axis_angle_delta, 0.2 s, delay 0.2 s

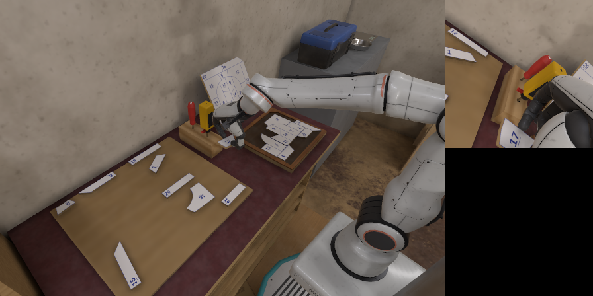R 573 85 144, -2 -11 -99, 100 -9 -1, 20, tips 24 37 155, 24 92 157, 9 64 89, -14 61 79, -31 59 72. Base. Camera 80 575 744, 54 -50 -67, -68 -74 1

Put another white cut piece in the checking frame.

position: -0.1 -7.1 0.3; rotation: -0.03 0.01 -1.00 18.1; gripper: 0.5; thumb: 0.1 1.4 -0.5; index: 0.2 -1.3 -0.5; middle: 0.0 -0.1 0.1; ring: 0.0 0.0 0.0; little: 0.1 0.0 0.1
base: 0.0 0.0 0.0
